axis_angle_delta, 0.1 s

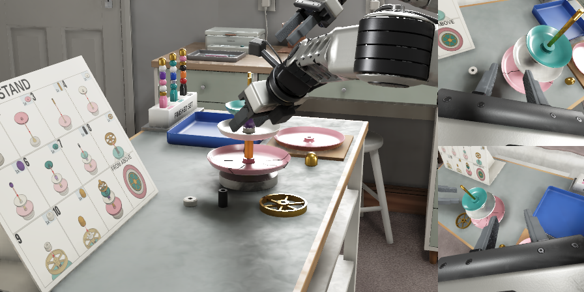R 505 -296 270, 64 42 -64, 55 -83 0, 46. L 545 -8 153, 57 -51 -64, -67 -74 0, 46. Base. Camera 352 1195 484, 19 -94 -30, -98 -20 0

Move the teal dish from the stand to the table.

right position: 0.0 0.0 0.0
left position: -0.6 -3.2 3.3; rotation: 0.00 0.00 -1.00 3.0
base: 0.0 0.0 0.0
